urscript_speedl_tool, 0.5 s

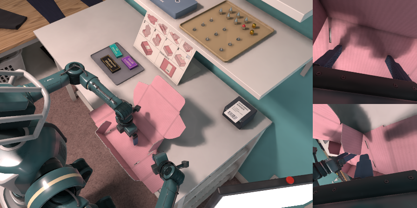R -3 1092 483, -33 69 64, 31 73 -61, 0. L -136 1150 634, 0 100 0, 63 0 -77, 109. Base. Camera 1965, 0 81 58, 100 0 0

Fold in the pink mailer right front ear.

speedl(in_tool([-0.137, 0.105, -0.059, 0.01, -0.05, -0.05]), a=5) # right
rq_move(255) # right
speedl(in_tool([0.000, 0.000, 0.000, 0.00, 0.00, 0.00]), a=5) # left
rq_move(1) # left
set_base([0.000, 0.000, 0.000])
